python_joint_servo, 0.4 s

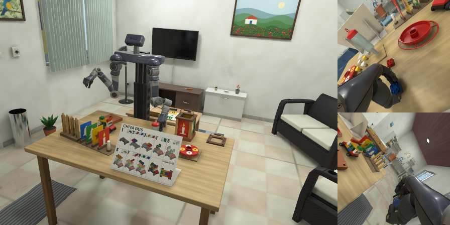R joints 83 8 -17 132 59 -97 -53, 350 -373 242, 46 -14 -88, 87 28 41, 20, tips 16 22 107, 17 72 108, 6 43 74, -10 40 66, -21 39 59. L joints 62 15 -18 89 29 -75 -43, 427 448 23, 0 1 -100, -100 -2 0, 30, tips 15 -22 124, 24 -67 125, 7 -67 125, -10 -41 66, -22 -39 60. Torso joints 599. Base. Camera 2146 1109 906, -88 -30 -37, -35 94 6
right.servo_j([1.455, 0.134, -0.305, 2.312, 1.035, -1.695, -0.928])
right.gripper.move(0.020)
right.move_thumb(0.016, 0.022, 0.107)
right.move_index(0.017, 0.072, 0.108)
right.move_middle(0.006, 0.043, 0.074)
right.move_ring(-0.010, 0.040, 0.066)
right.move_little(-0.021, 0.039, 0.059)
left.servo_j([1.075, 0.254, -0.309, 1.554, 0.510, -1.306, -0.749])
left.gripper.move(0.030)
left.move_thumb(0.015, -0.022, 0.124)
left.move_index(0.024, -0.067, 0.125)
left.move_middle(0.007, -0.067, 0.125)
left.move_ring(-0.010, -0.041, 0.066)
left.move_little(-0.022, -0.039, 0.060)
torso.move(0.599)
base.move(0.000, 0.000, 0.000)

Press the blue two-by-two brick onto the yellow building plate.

right.move_index(0.016, 0.072, 0.108)
right.move_little(-0.021, 0.039, 0.060)
left.servo_j([1.073, 0.262, -0.308, 1.574, 0.508, -1.330, -0.734])
left.gripper.move(0.011)
left.move_thumb(0.017, -0.045, 0.118)
left.move_index(0.022, -0.055, 0.122)
left.move_middle(0.005, -0.057, 0.121)
left.move_ring(-0.010, -0.041, 0.061)
left.move_little(-0.020, -0.039, 0.056)
